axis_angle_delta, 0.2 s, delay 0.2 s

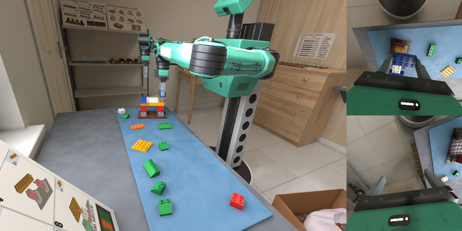R 464 -321 192, 0 -1 -100, 18 98 -1, 110. L 456 -19 153, 0 0 -100, 26 97 0, 62. Base. Camera 777 787 401, -40 -82 -40, -91 42 6

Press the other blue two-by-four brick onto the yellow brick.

right position: 0.0 0.1 0.0; rotation: -0.97 -0.20 0.09 0.1
left position: -0.5 -1.8 -1.1; rotation: -0.36 0.47 -0.80 0.9; gripper: 5.0
base: 0.0 0.0 0.0
